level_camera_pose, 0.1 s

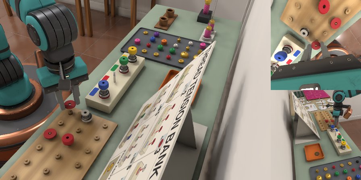R -167 485 472, 0 100 0, -85 0 -52, 31. Camera 536, 2 68 73, 100 -2 0
R458621368500600500415500448031

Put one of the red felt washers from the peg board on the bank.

R464611373500600500417500444025
